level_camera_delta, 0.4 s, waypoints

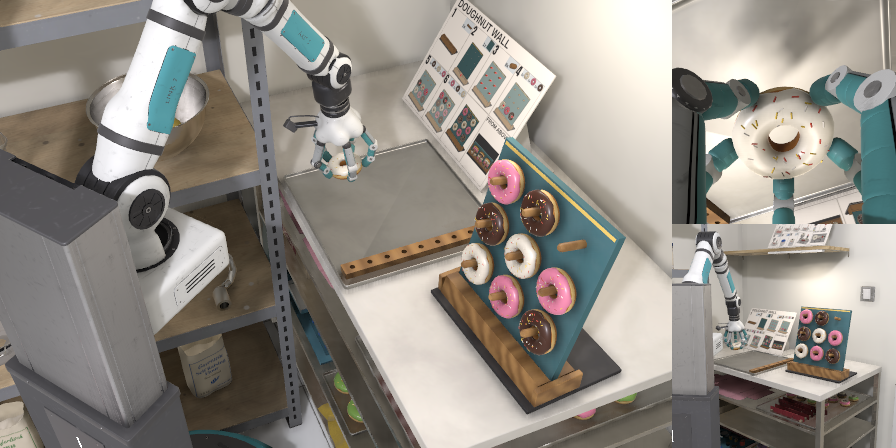R -16 1038 1381, 9 99 11, 80 -14 58, 69, tips 0 -42 147, 41 -13 147, 25 34 147, -26 35 147, -41 -14 147. Base. Camera 1146, -2 66 75, 100 3 0

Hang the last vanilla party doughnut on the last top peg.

R547466416507495475485t500502500i498501500m498496499r503497499l504501499 B500500500
